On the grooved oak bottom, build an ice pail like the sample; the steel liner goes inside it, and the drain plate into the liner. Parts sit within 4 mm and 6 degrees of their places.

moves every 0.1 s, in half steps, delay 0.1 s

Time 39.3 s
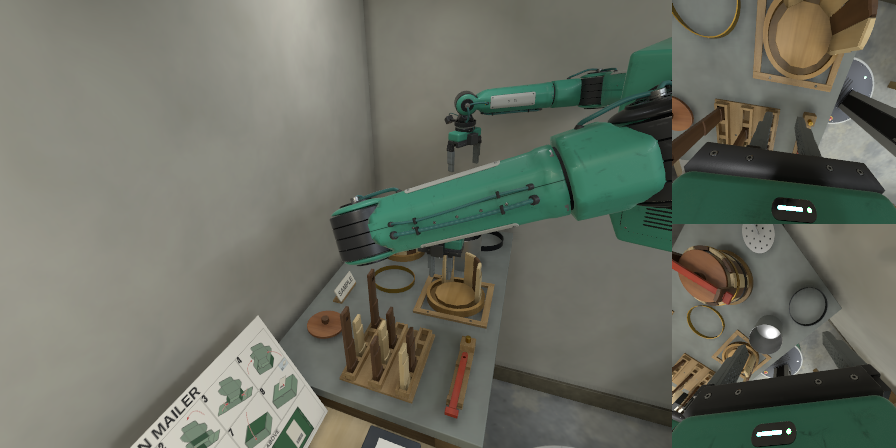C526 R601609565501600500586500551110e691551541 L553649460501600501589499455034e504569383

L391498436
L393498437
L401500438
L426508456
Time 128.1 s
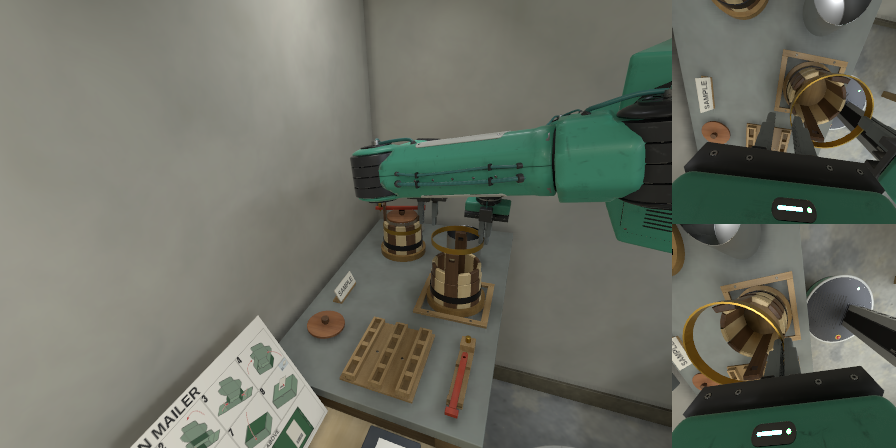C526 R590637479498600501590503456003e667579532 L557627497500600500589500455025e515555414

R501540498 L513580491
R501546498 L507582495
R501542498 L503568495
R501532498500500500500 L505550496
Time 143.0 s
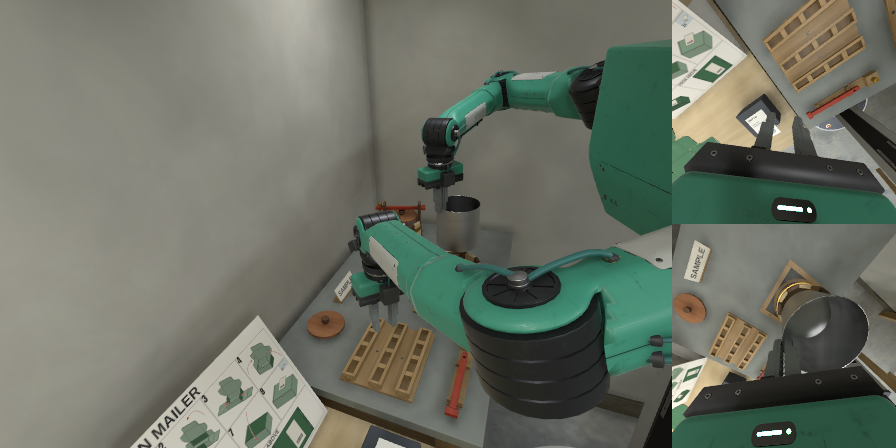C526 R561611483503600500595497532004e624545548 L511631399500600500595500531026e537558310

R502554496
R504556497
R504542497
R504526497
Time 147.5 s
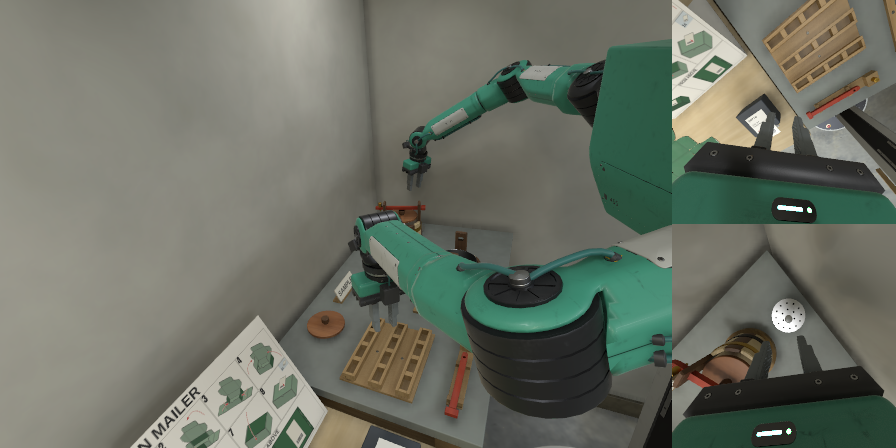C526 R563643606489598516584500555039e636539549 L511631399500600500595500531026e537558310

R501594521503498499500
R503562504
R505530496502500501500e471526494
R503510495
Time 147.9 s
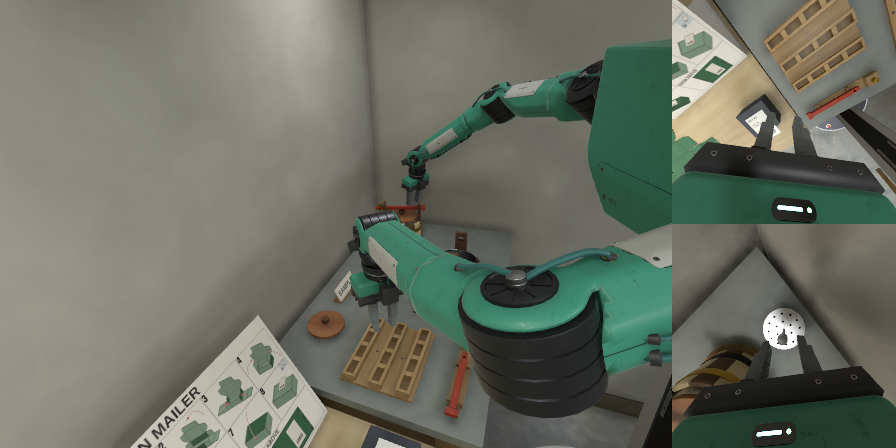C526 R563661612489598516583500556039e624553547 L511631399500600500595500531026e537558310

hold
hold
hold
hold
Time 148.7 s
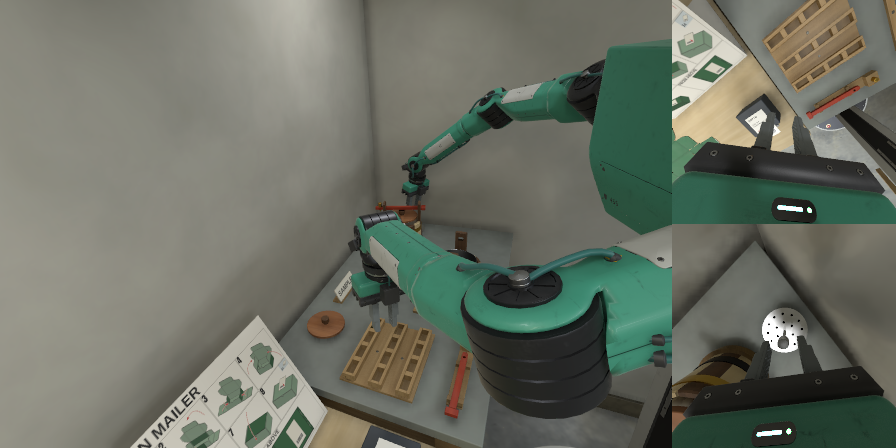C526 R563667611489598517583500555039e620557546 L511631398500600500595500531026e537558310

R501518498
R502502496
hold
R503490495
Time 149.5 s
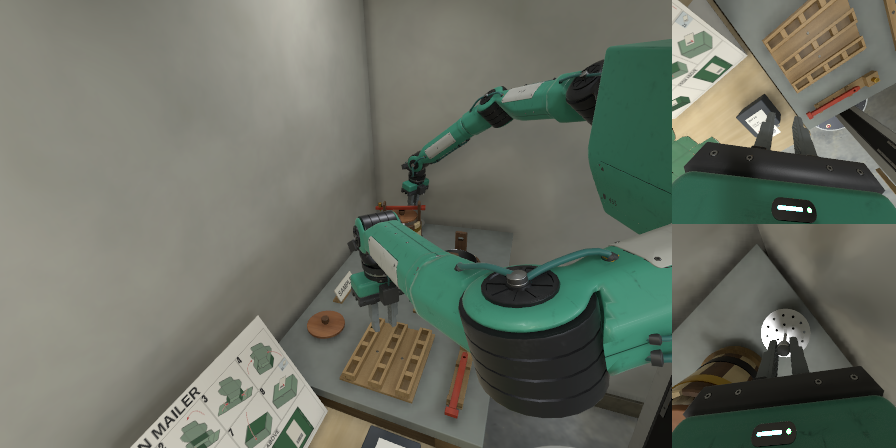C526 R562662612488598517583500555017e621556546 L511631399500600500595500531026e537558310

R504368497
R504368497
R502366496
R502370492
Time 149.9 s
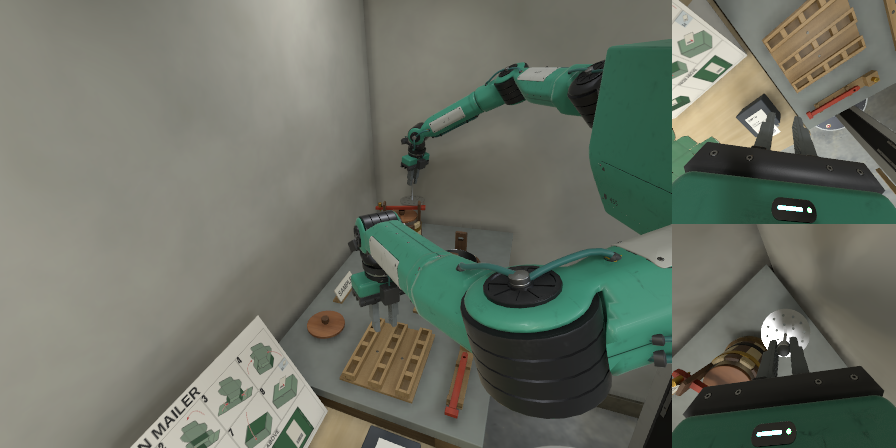C526 R562634611488598517583501555017e634541549 L511631398500600500595500531026e537558309

R504384466500510500500
R507406434500520500500
R511444404500528500500e550474494
R513478381499534502500
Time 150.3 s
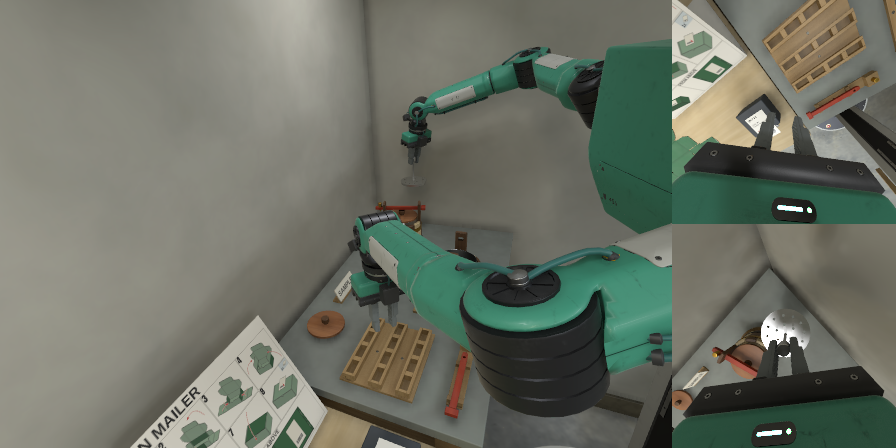C526 R563612602490598519588500547017e646531549 L511631399500600500595500531026e537558310

R512496371499538502500
R512502371498540499500
R513502370498540499500
R514500368499538502500
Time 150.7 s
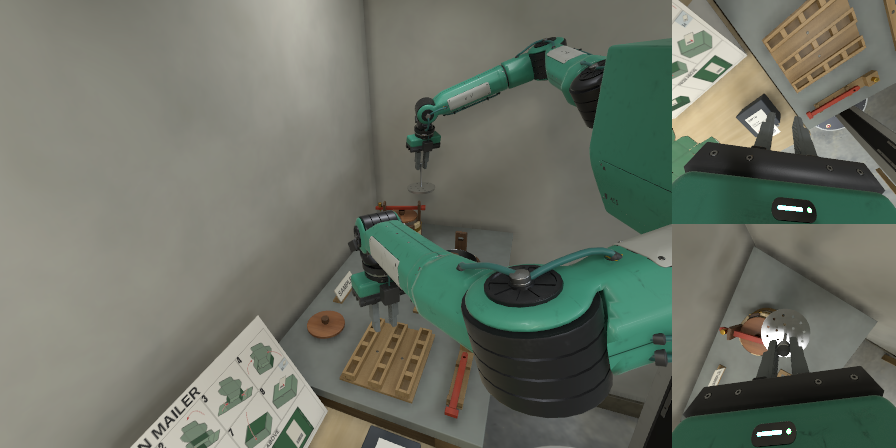C526 R566611574496598521598500519017e654525547 L511631398500600500595500531026e537558310

R514500368499538502500
R515500369498540499500e487514504
R514500366498540499500
R512502367497540501500
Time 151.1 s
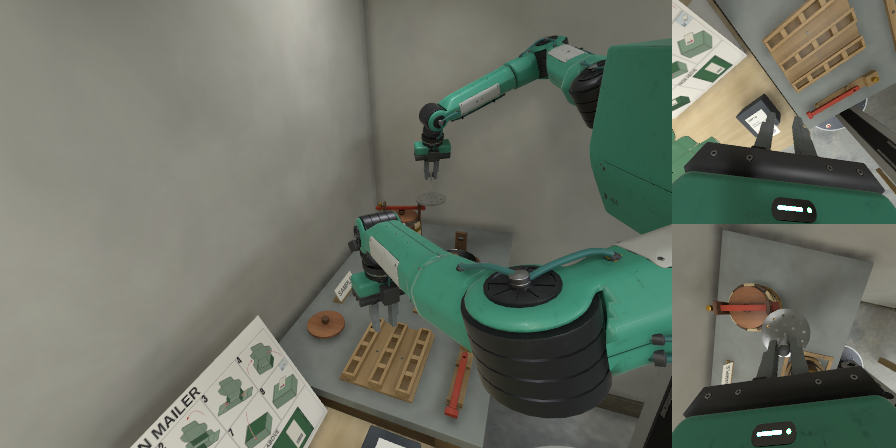C526 R569611546502598521599500489017e655525547 L511631398500600500595500531026e537558310

R512502367497538501500
R514500368498538499500
R515502364498540499500
R514502363498540499500
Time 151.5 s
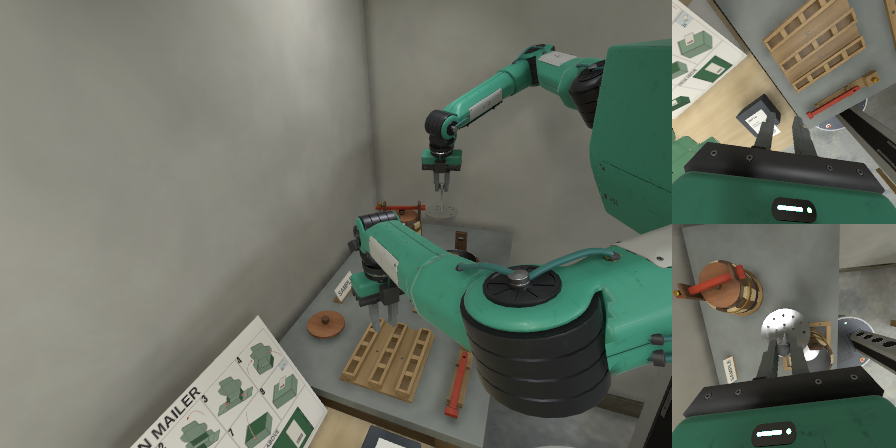C526 R572611517508598519592500460017e648529548 L511631399500600500595500531026e537558310

R514500368498538499500
R513502378497536501500
R510512415499526502500
R507522456500514500500
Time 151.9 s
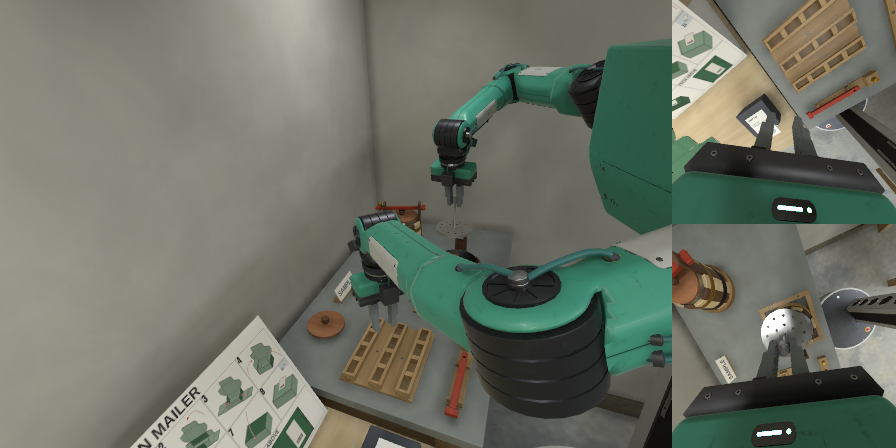C526 R574612491513598516578500437017e631540549 L511631398500600500595500531026e537558310

R505518482
R504506493
hold
hold
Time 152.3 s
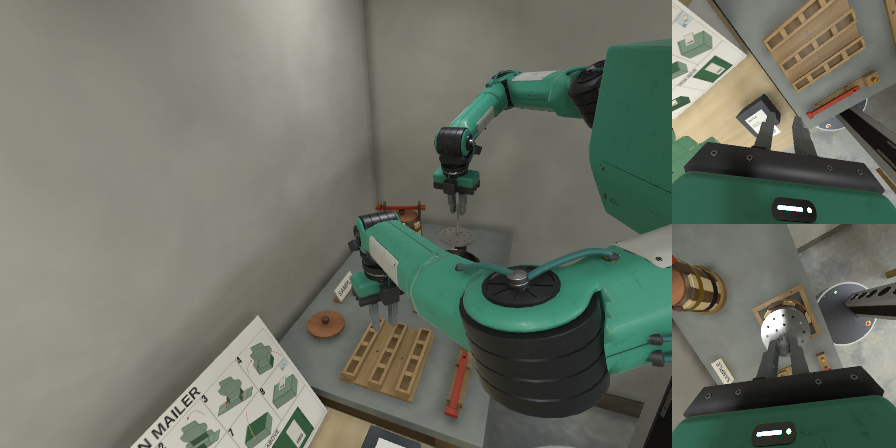C526 R575615487514598515575499434017e626544549 L511631399500600500595500531026e537558310

hold
R502510496
R505524496499500502500
R505544496
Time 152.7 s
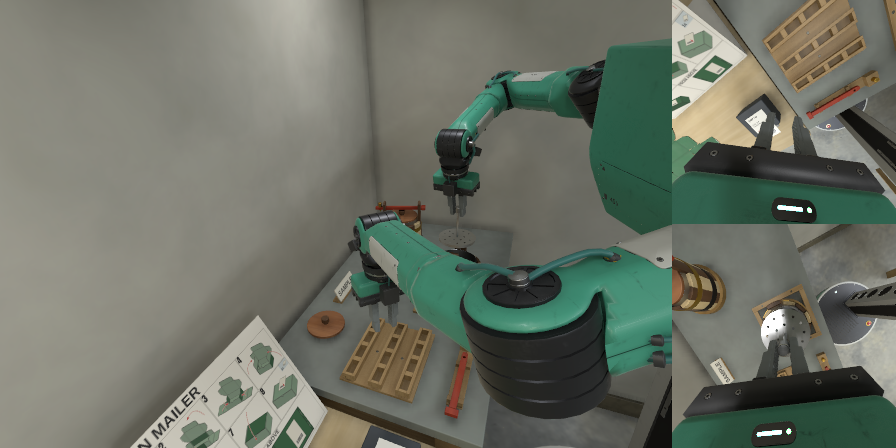C526 R574617487514598515575500434017e626545548 L511631398500600500595500531026e537558310

R504564497
R503578499
R501590498e475534492
R502594496e470536489
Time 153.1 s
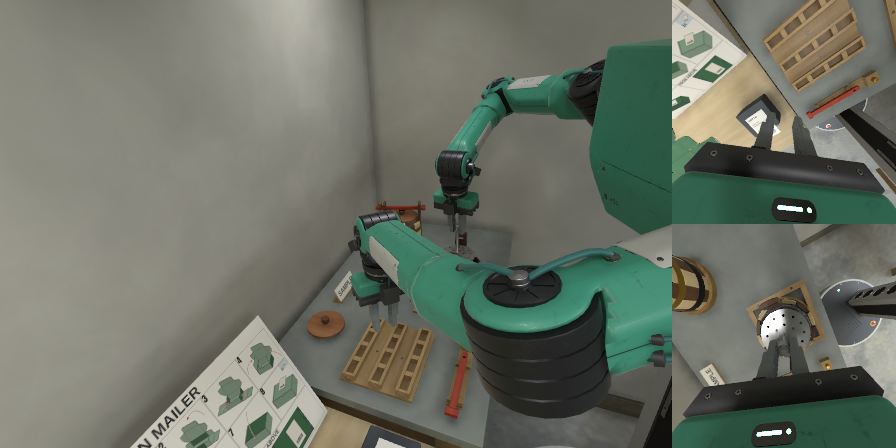C526 R575633487514598515575500434017e624549548 L511631399500600500595500531026e537558310

R502594496
R504586497
R504574497
R503550499
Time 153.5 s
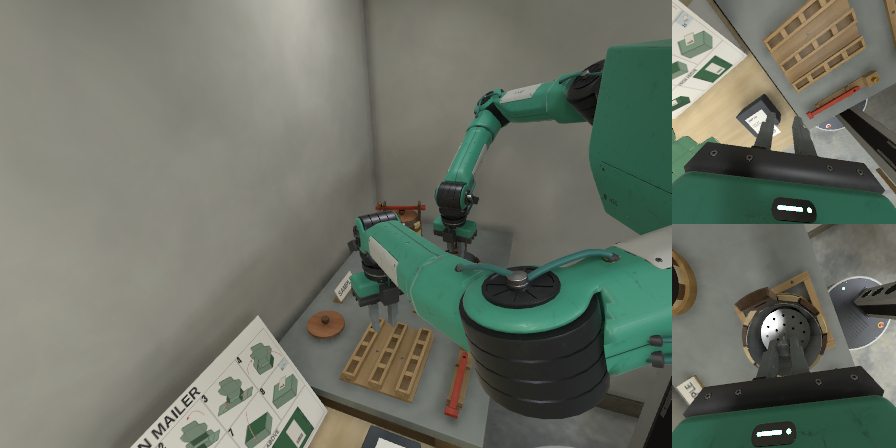C526 R575653487514598515575499434017e618558545 L511631399500600500595500531026e537558310

R503528499
R501512498
hold
hold
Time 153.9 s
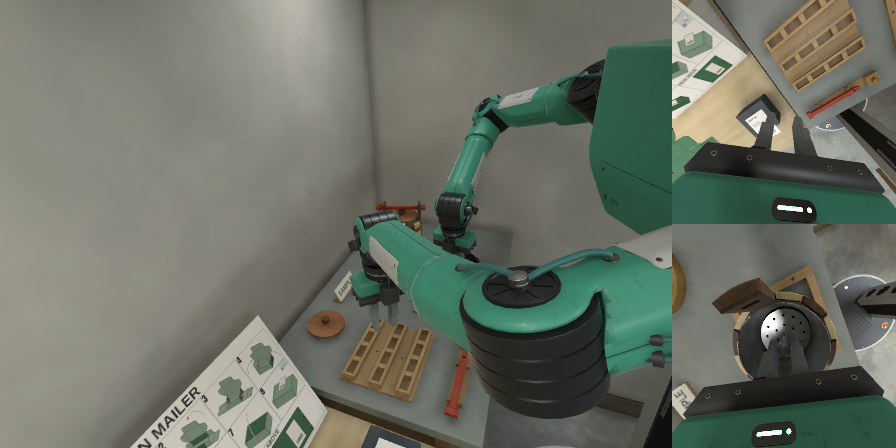C526 R574660487513598515575500434017e617562544 L511631399500600500595500531026e537558310

R504496497
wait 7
R501504498
R501512498498500499500
R502514496
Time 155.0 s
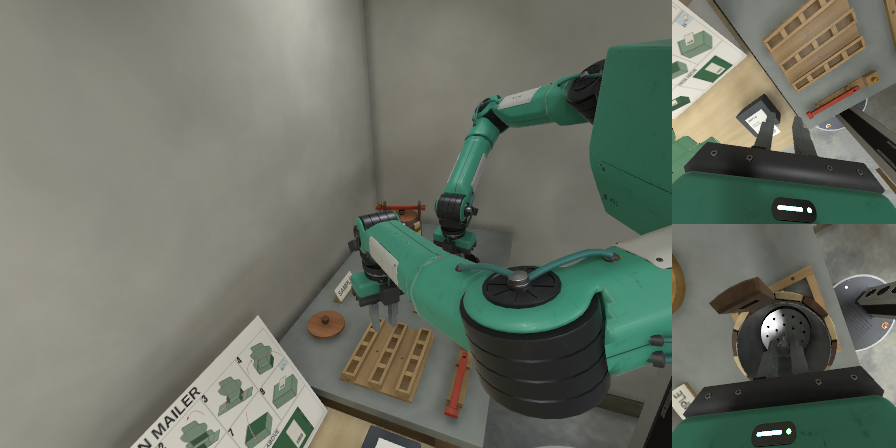C526 R575661487514598514575499434017e617562544 L511631398500600500595500531026e537558310

R501512498
hold
hold
hold
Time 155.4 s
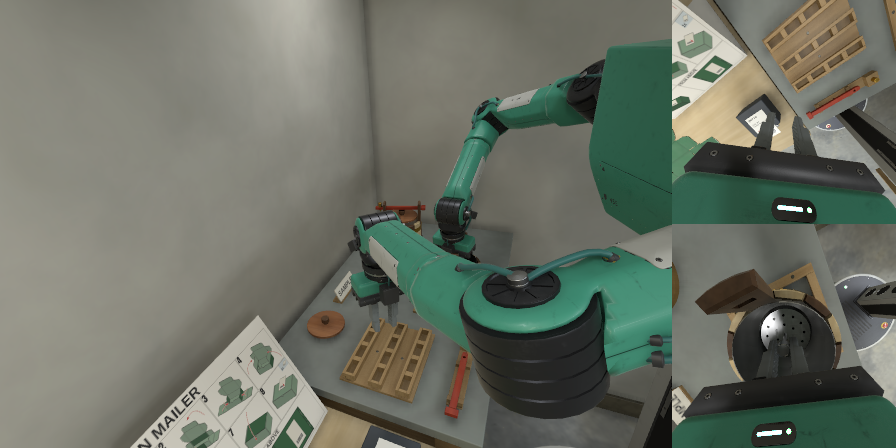C526 R574663487514598514575499434017e616563544 L511631399500600500595500531026e537558310

R504498497500500500517
hold
hold
hold
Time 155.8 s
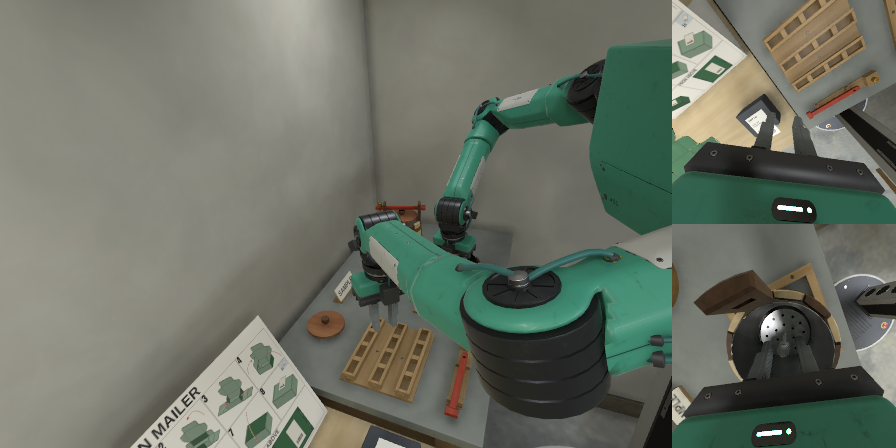C526 R575663487514598514575498434034e616563544 L511631398500600500595500531026e537558310

R503484499
R503456499
R499422497
R496392495500498500500
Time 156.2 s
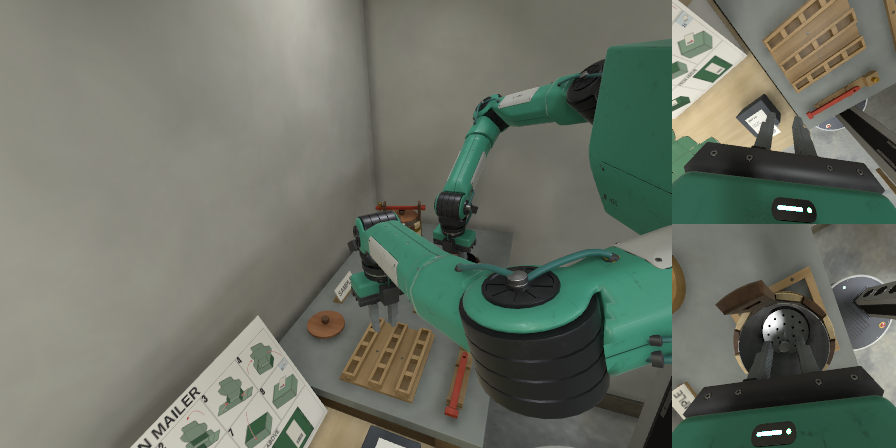C526 R575657487514598514575498434034e617561544 L511631399500600500595500531026e537558310

R479380494500488500500
R452386489502474501500
R421420484500458500503e452504489
R392470479501446498500e421528478
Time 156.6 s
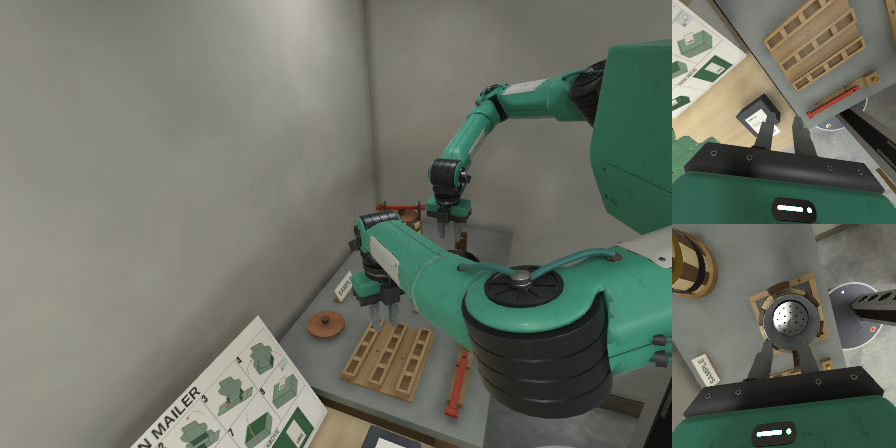C526 R567633486511598516584500446034e619553546 L511631398499600500595500531026e537558310

R379514477501440498500e406546463
R378544476502438501500e409548458
R384558477501438503500
R387560476501438503500
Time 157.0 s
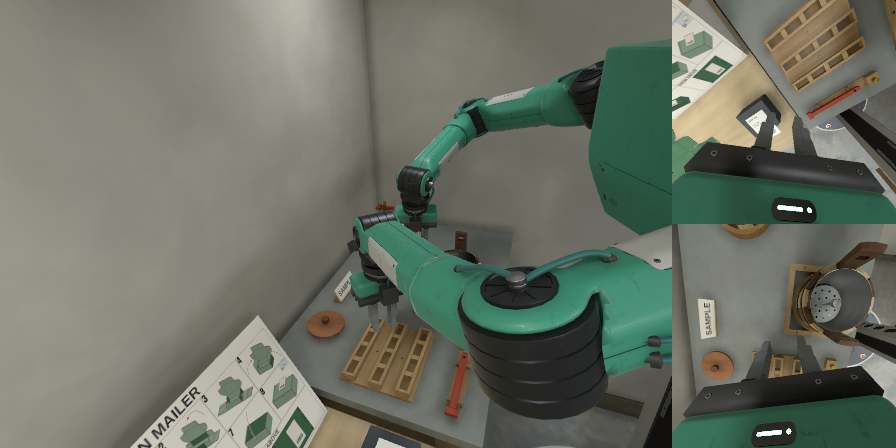C526 R537640481503598519600499494037e597563537 L511631399500600500595500531026e537558310

R384558477501440503504
R384560477502440501500
R383562474502440501500
R383562474499438502500
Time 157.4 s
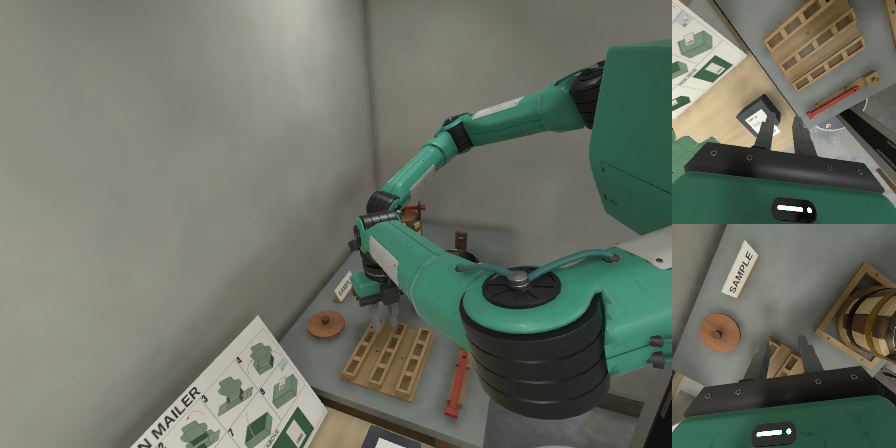C526 R514651476495598519594499533041e585569529 L511631398499600500595500531026e537558310

R383560474499438502500
R387560476501440503500
R387562476501440503504
R388558477501440503500
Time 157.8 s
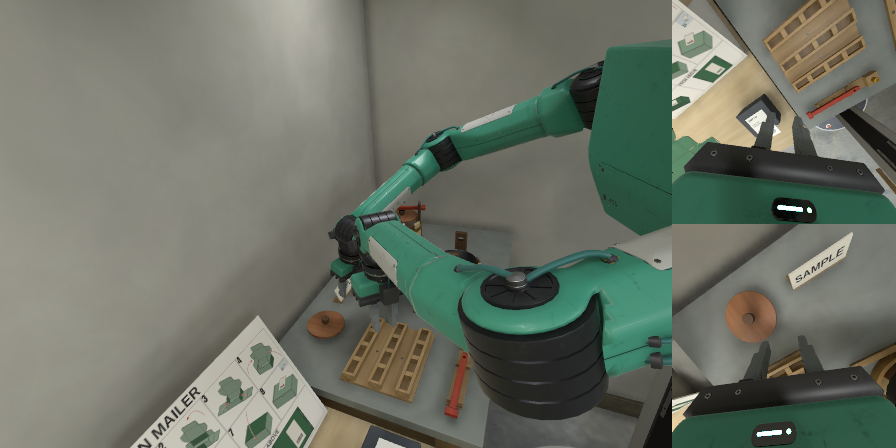C526 R488665471487598514569499572041e570576513 L511631398500600500595500531026e537558310

R410554479501452503500
R448548487499472502500
R480534494499488502500
R496514498
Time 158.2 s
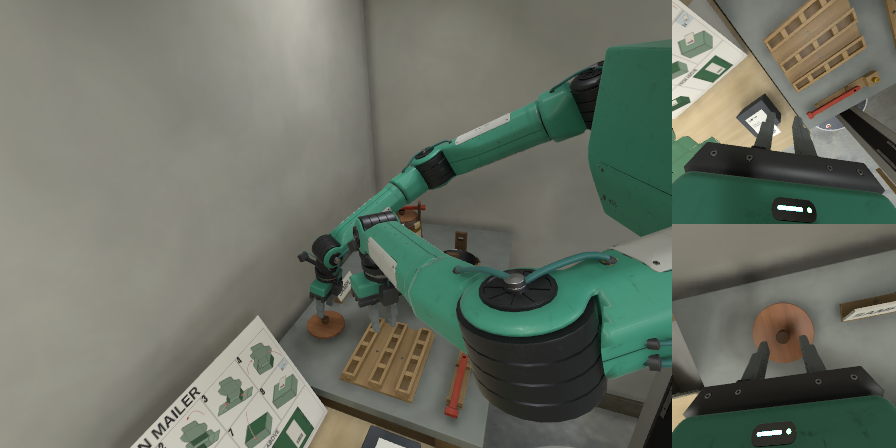C526 R471677467483598509545500589045e560582496 L511631398500600500595500531026e537558310

R503502499501498503500
hold
hold
hold
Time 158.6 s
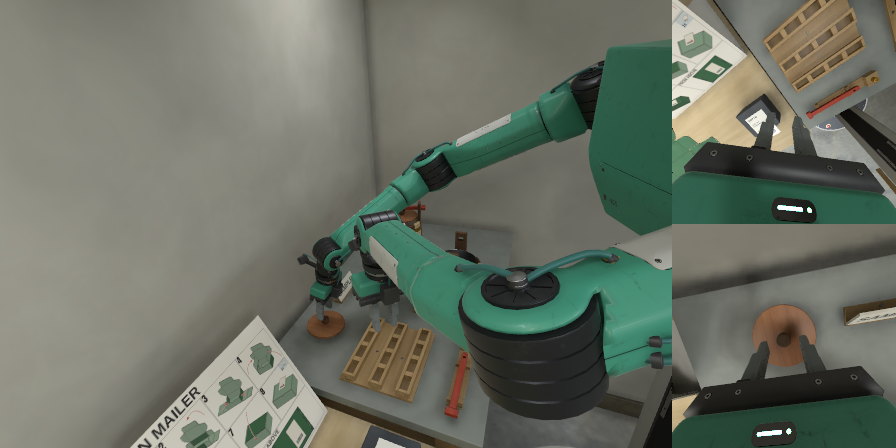C526 R471678468482598509544500590045e559583494 L511631399500600500595500531026e537558310

R504516497
R503534499
R503538499
R501530498499500502460
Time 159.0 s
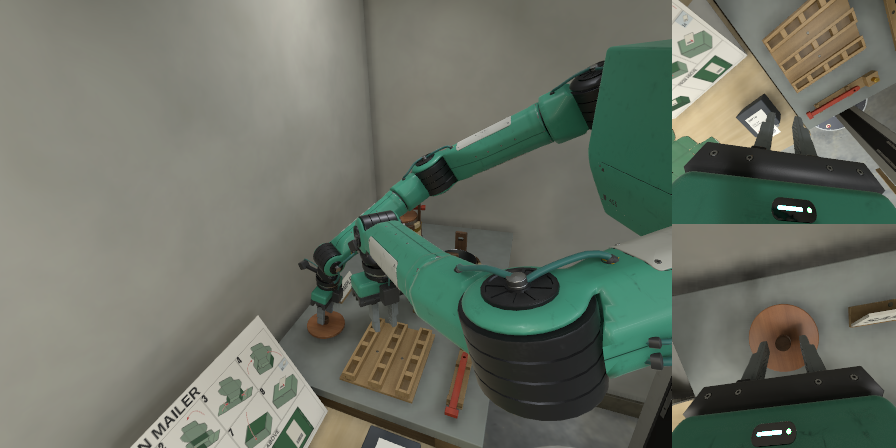C526 R471683468482598509544500590045e559585491 L511631398500600500595500531026e537558310

R503518499499500502460
R504504497500500500460
R504498497500500500476
R503492499
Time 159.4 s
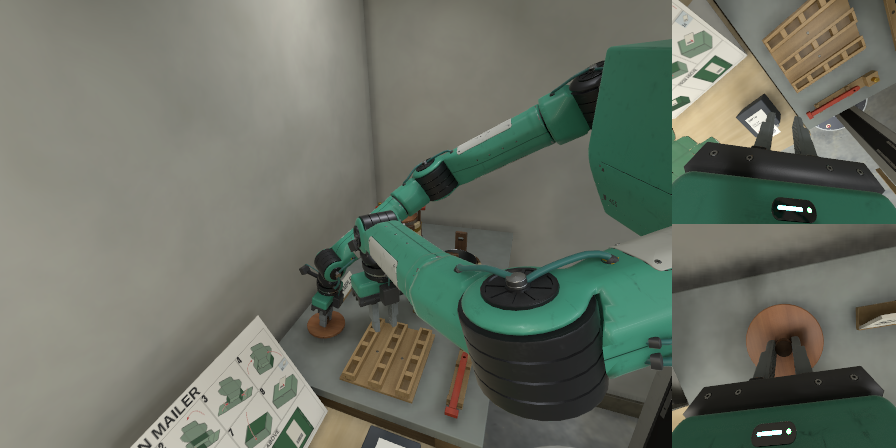C526 R471687467482598508544501590023e559587488 L511631398500600500595500531026e537558310

R509470500
R517444502
R550426508
R585420514
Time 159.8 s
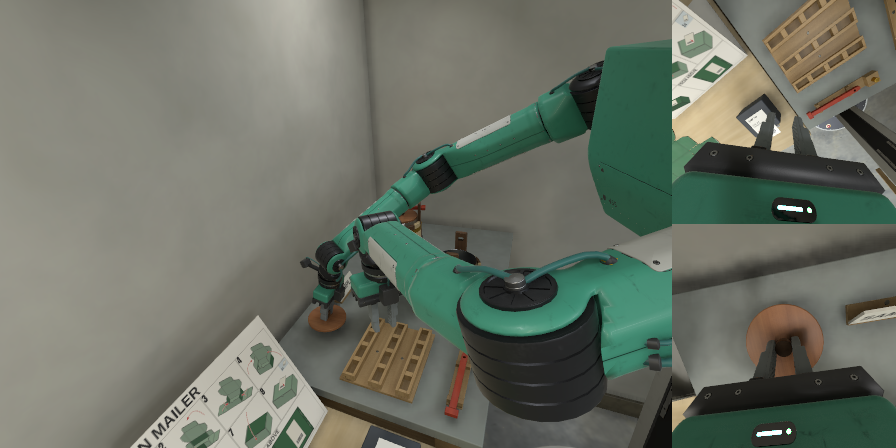C526 R473679468481598508544501590023e560584494 L511631398500600500595500531026e537558310

R604420520
R609424520
R612426519
R610426518
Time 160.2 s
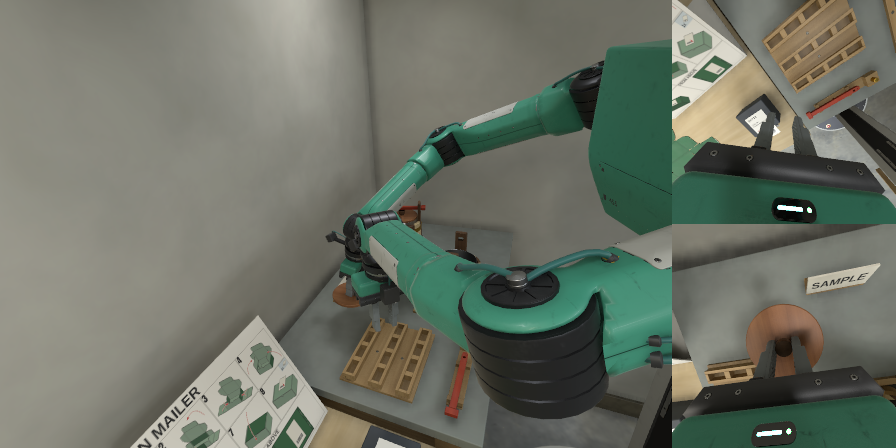C526 R496663473481598508544501590023e573574518 L511631399500600500595500531026e537558310

R611426516
R610426518
R610428518
R610428518
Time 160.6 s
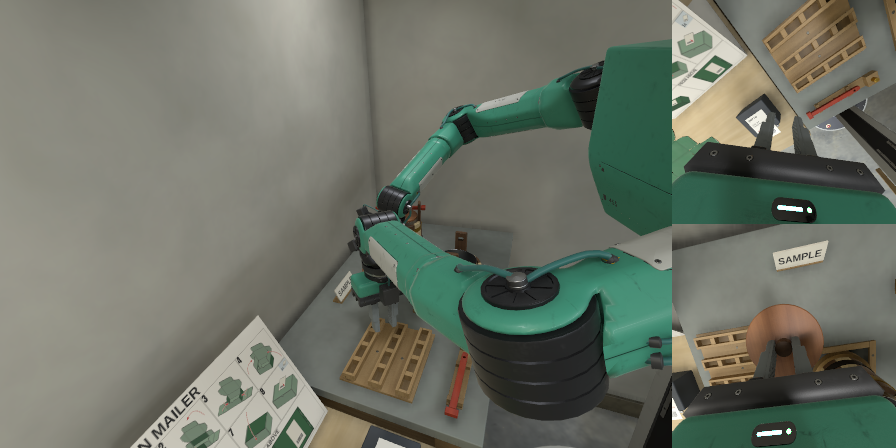C526 R520647477481598508544501590023e590564534 L511631398500600500595500531026e537558310

R612430519
R616436519
R622454520
R626470522
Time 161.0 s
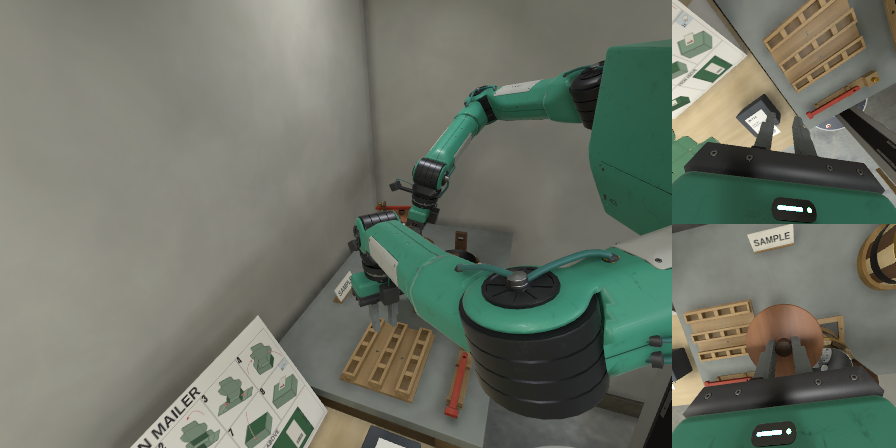C526 R545633481481598508544501590023e610553544 L511631399500600500595500531026e537558310

R628482522
R620492521
R583506513
R545520505
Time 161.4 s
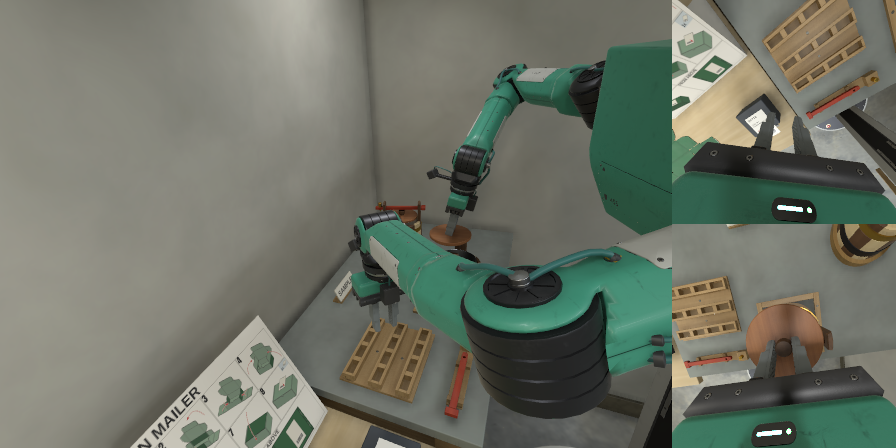C526 R571630486482598508544501590023e633541549 L511631399500600500595500531026e537558310

R516516499
R504506500
hold
R505498498502500501500
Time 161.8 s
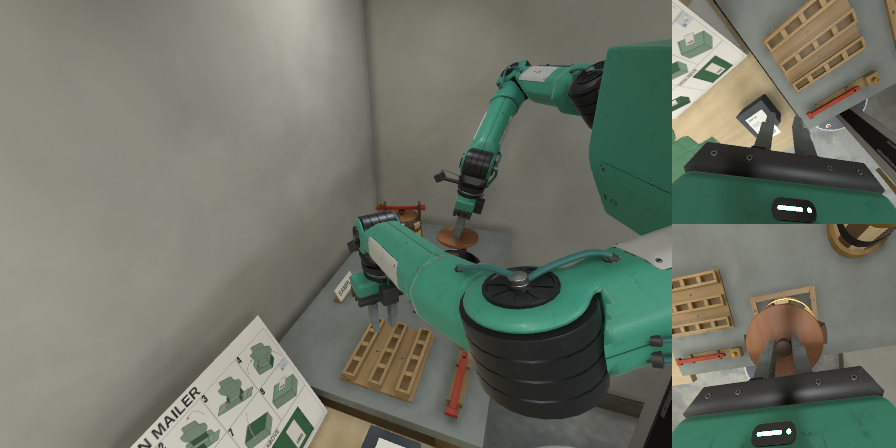C526 R574633487482598508544501590023e636540549 L511631399500600500595500531026e537558310

hold
hold
hold
hold
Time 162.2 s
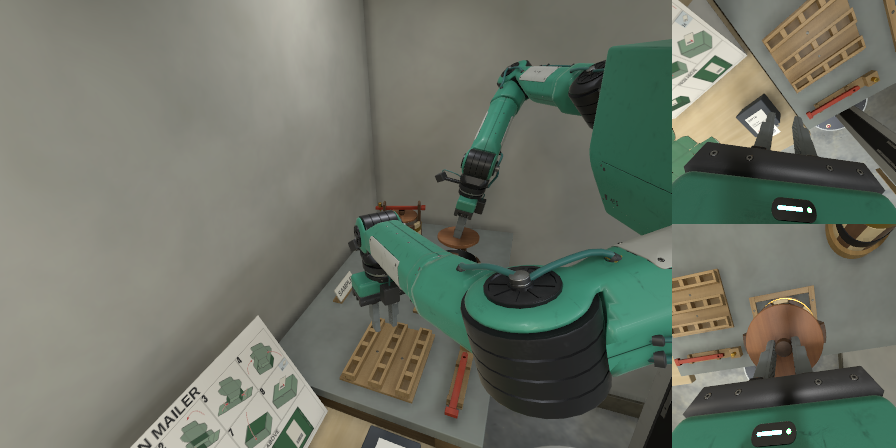C526 R575633487482598509544500590023e636540549 L511631398500600500595500531026e537558310

hold
hold
hold
R501504498
R499512497498500499500
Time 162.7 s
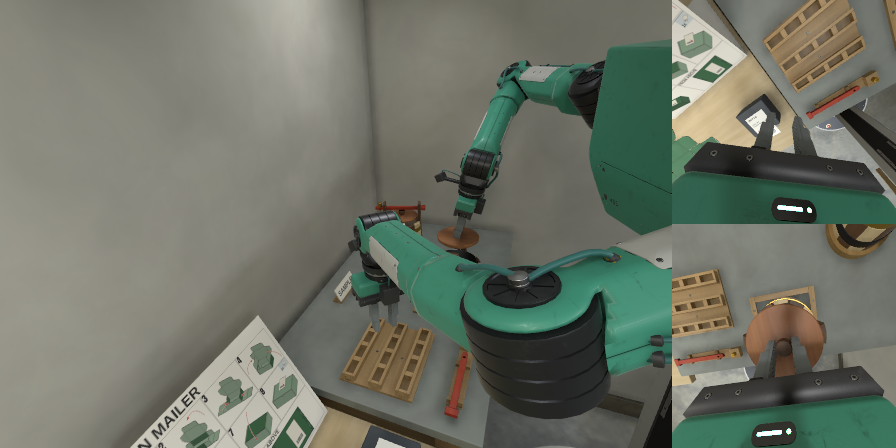C526 R575633487482598509544500590023e636540549 L511631399500600500595500531026e537558310

R500518496
R502522496
R501530498
R501540498
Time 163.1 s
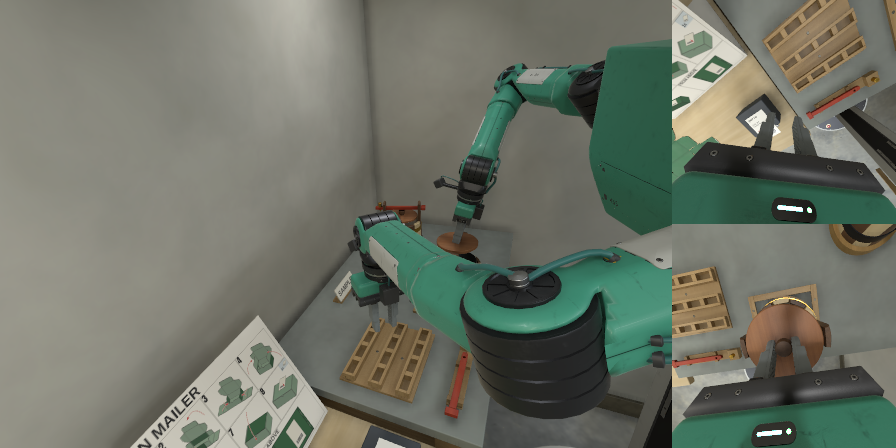C526 R574639487482598508544501590023e633542549 L511631398500600500595500531026e537558310

R504544497
R504542497
R504532497
R502522496
